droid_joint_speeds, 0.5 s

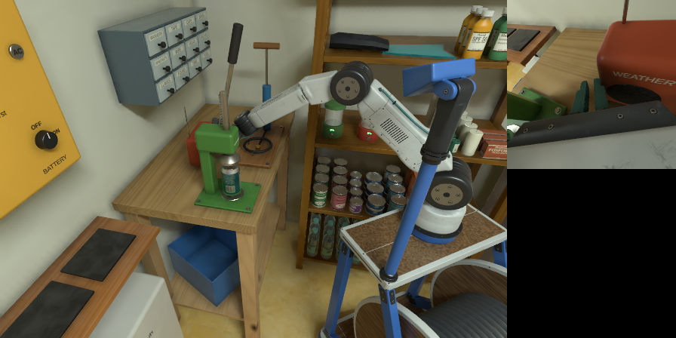R joints -41 45 79 81 38 73, 786 624 963, 6 85 -53, 100 -7 -1, 11. Camera -244 787 1617, 77 -28 -58, -36 -93 -3

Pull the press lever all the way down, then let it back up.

[0.07, 0.07, -0.14, -0.11, 0.07, 0.09, 0.89]
